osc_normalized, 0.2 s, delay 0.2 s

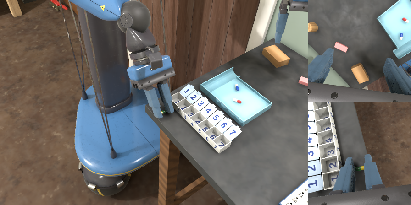R 432 -123 18, 59 -5 -81, -8 -100 0, 21. L 534 193 156, 12 -3 -99, -75 -65 -7, 94. Camera 800 -410 568, -54 38 -75, 58 82 0

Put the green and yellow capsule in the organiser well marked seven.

[0.001, 0.001, 0.066, 0.000, 0.000, -0.008, 0.61, 0.000, 0.000, 0.000, 0.000, 0.000, 0.000, -1.00]
